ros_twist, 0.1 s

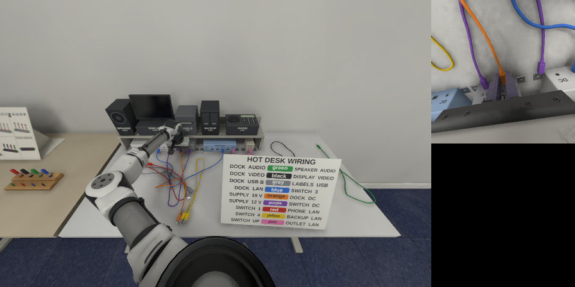R 853 201 30, 23 0 -97, 0 100 0, 11. Base. Head 0 43. Camera 252 0 655, 73 0 -68, 0 -100 0

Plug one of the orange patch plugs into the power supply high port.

twist: {linear: {x: 0.009, y: 0.000, z: 0.001}, angular: {x: 0.00, y: 0.00, z: 0.00}}
gripper: {position: 0.000}
cmd_vel: {linear: {x: 0.000, y: 0.000}, angular: {z: 0.00}}
head: {pan: 0.00, tilt: 0.00}
